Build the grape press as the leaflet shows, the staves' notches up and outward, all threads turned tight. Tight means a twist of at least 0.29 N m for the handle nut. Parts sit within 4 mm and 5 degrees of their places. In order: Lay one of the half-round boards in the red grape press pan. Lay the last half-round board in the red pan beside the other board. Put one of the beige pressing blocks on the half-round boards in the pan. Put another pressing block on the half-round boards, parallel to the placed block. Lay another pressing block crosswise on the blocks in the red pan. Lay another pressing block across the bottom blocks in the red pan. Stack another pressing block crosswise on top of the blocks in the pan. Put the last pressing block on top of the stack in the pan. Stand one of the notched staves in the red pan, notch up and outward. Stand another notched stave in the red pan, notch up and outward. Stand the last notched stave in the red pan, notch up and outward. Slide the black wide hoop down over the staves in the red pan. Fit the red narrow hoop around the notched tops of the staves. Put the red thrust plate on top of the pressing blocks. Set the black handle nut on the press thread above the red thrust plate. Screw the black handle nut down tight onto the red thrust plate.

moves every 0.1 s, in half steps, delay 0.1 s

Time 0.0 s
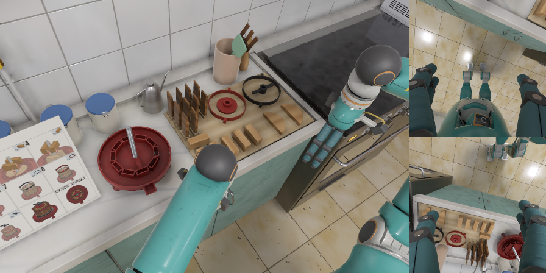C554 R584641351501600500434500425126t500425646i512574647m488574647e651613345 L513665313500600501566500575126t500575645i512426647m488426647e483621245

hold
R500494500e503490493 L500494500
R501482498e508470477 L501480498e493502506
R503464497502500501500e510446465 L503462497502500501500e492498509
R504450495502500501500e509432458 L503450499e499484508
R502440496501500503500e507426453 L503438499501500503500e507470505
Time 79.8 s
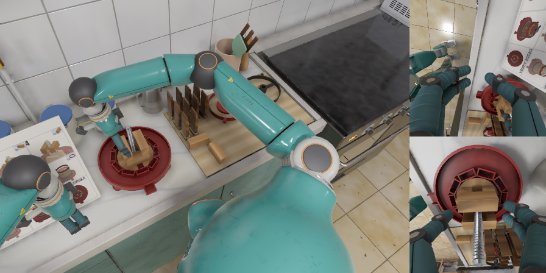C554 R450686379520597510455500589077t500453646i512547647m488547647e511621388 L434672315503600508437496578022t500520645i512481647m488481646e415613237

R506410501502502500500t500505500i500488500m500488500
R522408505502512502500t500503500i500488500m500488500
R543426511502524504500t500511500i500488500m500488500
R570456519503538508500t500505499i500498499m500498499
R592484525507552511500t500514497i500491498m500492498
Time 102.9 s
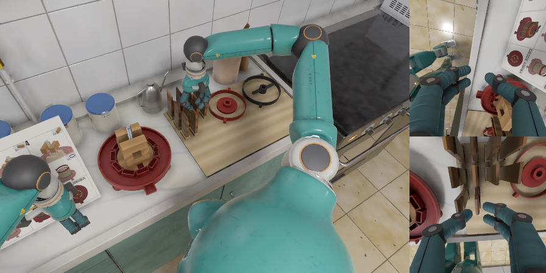C554 R506688418503600502586496551016t500483646i512516647m488516647e577615410 L434672315503600508437496578022t500520645i512481647m488481646e415613237

R498528502500498500500
R500524500
hold
R500504500
R500500500
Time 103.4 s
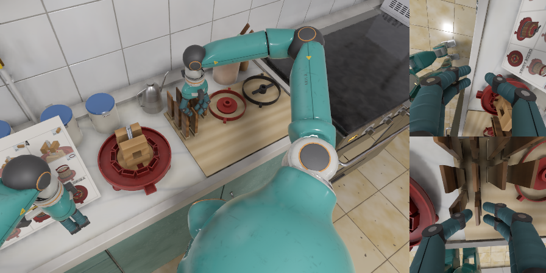C554 R505695418503600502586496552016t500483646i512516647m488516647e575616410 L434672315503600508437496578022t500520645i512481647m488481646e415613237

hold
Rt500504500i500495500m500495500
Rt500505500
Rt500505500i500494500m500494500
Rt500505500i500494500m500494500
Rt500505500i500494500m500494500
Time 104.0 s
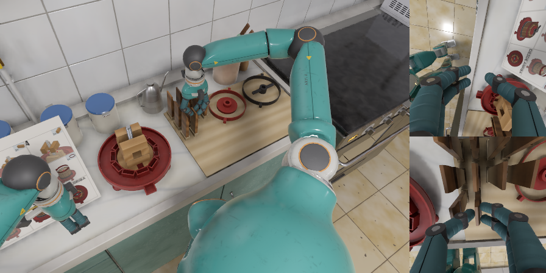C554 R505695418503600502586496552007t500487646i512511647m488511647e575616410 L434672315503600508437496578022t500520645i512481647m488481646e415613237

Rt500505498i500496498m500496498
Rt500514493i500489495m500489495
Rt500523487i500483491m500483491
R500496500t500525485i500480490m500480490
R500480500t500525485i500479489
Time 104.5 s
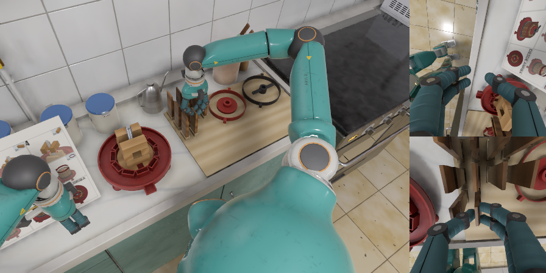C554 R505695418503600502586496552002t500490645i512509647m488509647e575616410 L434672315503600508437496578022t500520645i512481647m488481646e415613237

R500460500m500480490
R500436500
R500418500t500524486
R500402500
R500396498e501466488
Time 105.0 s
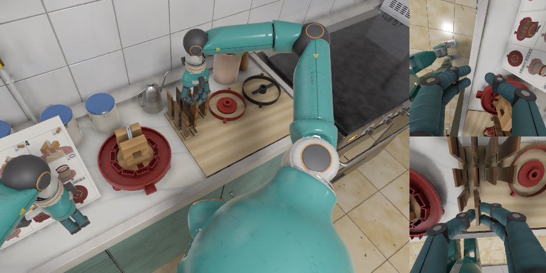C554 R505680418503600502586496552002t500490645i512509647m488509647e577613409 L434672315503600508437496578022t500520645i512481647m488481646e415613237

R496400498e495464487
R491414493498498498500
R470440480500494500500
R448470467500490500500
R427498455500486500500
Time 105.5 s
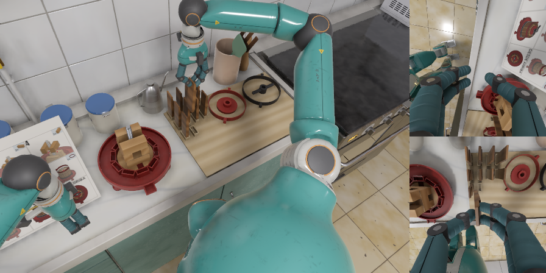C554 R502658416503600502585497553002t500490645i512509647m488509647e575605406 L434672315503600509437495578022t500520645i512481647m488481646e415613237

R414518447500482500500
R414540447500482500500
R419554452500484500500e420512494
R429564457500486500500e426516493
R438562462500488502500e436520492
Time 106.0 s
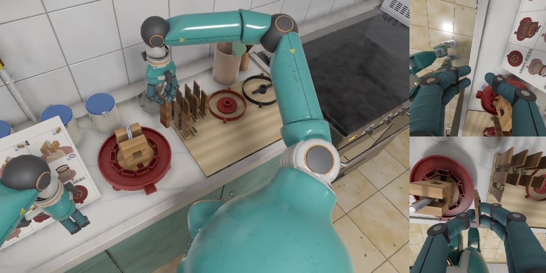C554 R479667402503600502575496566002t500490645i512509647m488509647e554606406 L434672315503600508437496578022t500520645i512481647m488481646e415614237

R455550470500492502500
R470532482500494502500
R487518490500496500500
R496506498
hold
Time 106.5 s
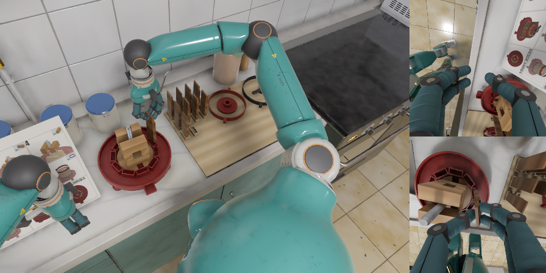C554 R470676396503600503570496571002t500490645i512509647m488509647e542610404 L434672315503600508437496578022t500520645i512481647m488481646e415613237

hold
R498506498
R495512495
R496516498
R498512500
R500512500
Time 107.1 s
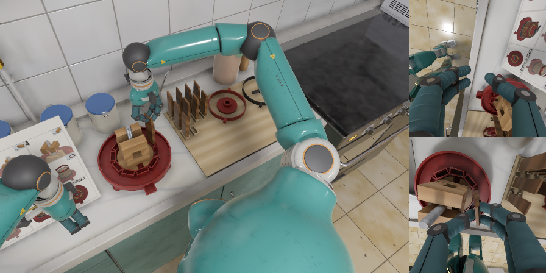C554 R469679396503600503570496571002t500490645i512509647m488509647e541611404 L434672315503600508437496578022t500520645i512481647m488481646e415613237

R500510500
hold
R500502500
hold
hold
R500508498
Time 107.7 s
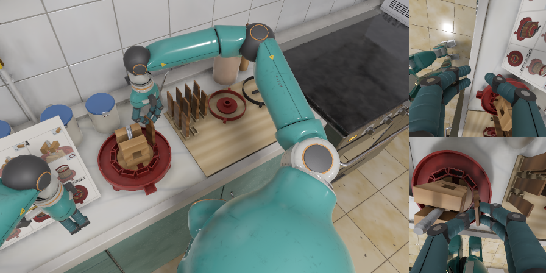C554 R469681396503600503570496571002t500490645i512509647m488509647e541612405 L434672315503600508437496578022t500520645i512481647m488481646e415613237

R498516498502500500500
R498518498502500498500
R498516498
hold
R500504500
